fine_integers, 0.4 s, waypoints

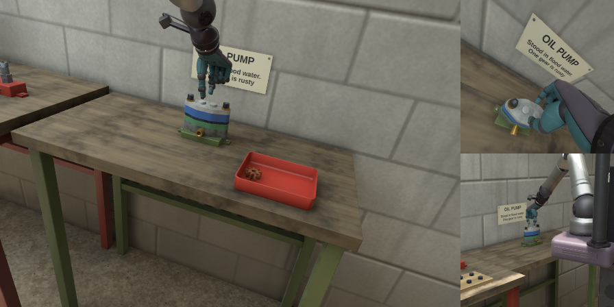R 577 -354 141, -1 0 -100, 96 -28 -1, 19, tips 14 23 124, 15 70 125, 6 44 74, -10 40 66, -21 39 60. Base. Camera -213 -498 389, 88 6 -47, 14 -98 14
57681,-35426,14057,-25055,-18889,90,1855,1430,2338,12443,1521,7023,12507,650,4363,7403,-981,4009,6582,-2145,3892,5966,0,0,0

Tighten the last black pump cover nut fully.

58134,-32272,14201,-19419,-24631,86,1863,1386,2303,12433,1509,6974,12499,646,4375,7426,-985,4003,6572,-2162,3891,5940,-20,13,5
